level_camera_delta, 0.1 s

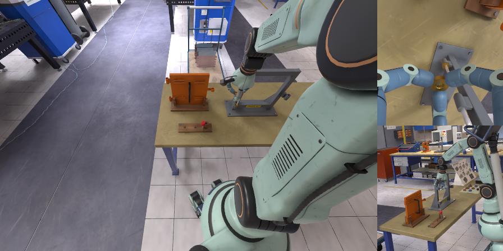R 224 432 459, 4 98 18, 23 -19 96, 16, tips 0 -17 132, 14 7 132, -14 8 132. Base. Camera 658, 0 84 55, 100 0 0

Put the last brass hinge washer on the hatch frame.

R535475518501509499485t500504498i494497496m505497496
